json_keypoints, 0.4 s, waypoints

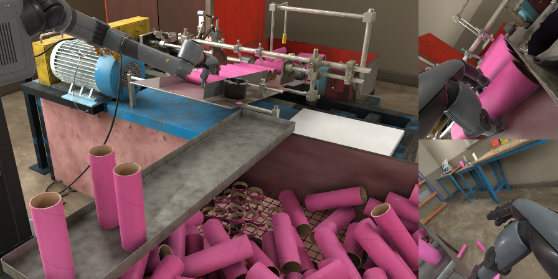R 369 -331 372, 76 47 -45, 49 -87 -8, 96, tips 17 -13 122, 29 106 123, 6 107 125, -18 107 121. L 231 772 279, -28 27 -92, 9 -95 -31, 50, tips 16 -11 124, 26 -76 125, 6 -78 125, -15 -77 121. Base. Camera 1272 -493 847, -57 69 -45, 77 63 -1
{"right": {"points": [277.6, -386.7, 425.7, 340.9, -280.3, 376.3, 397.2, -381.2, 367.2], "thumb": [16.8, -12.7, 121.9], "index": [29.1, 106.0, 123.5], "middle": [5.6, 107.0, 124.6], "ring": [-18.0, 106.8, 121.1]}, "left": {"points": [263.8, 739.0, 389.9, 233.7, 738.5, 268.6, 227.6, 804.9, 290.0], "thumb": [16.2, -10.6, 123.7], "index": [26.2, -76.5, 125.1], "middle": [5.6, -77.6, 124.8], "ring": [-15.3, -76.9, 121.1]}, "base": [0.0, 0.0, 0.000]}

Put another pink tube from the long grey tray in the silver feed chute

{"right": {"points": [277.8, -386.4, 425.8, 341.0, -280.0, 376.3, 397.4, -381.0, 367.2]}, "left": {"points": [263.2, 738.6, 388.3, 233.9, 729.1, 264.1, 226.2, 813.4, 291.3], "thumb": [17.4, -0.6, 123.8], "index": [27.4, -87.1, 125.1], "middle": [5.6, -86.1, 124.8], "ring": [-16.3, -86.0, 121.1]}}
